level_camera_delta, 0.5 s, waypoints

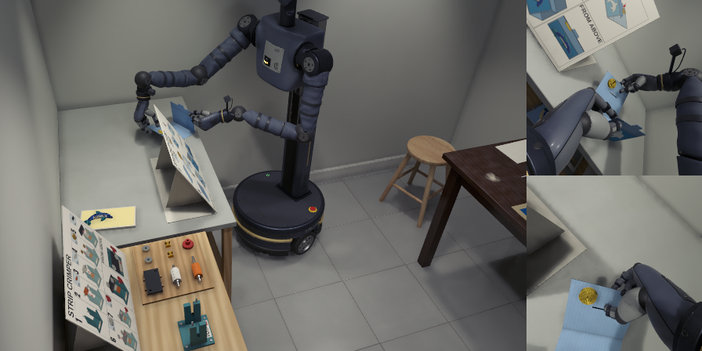R -439 1190 1834, 50 86 8, -69 45 -56, 16, tips 15 25 124, 15 68 125, 6 43 74, -10 40 66, -21 39 60. L -274 1154 1908, -84 3 54, 51 -33 80, 0, tips 15 -40 124, 17 -51 125, 6 -45 63, -10 -43 56, -22 -42 51. Base. Camera 1257, 3 62 79, 100 -5 0

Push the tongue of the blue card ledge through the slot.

R505489506500500500490t500505500i500490500m500500500r500500500l500500500 L500500500t502490497i502510496m500500500r500501500l500500500 B500500500
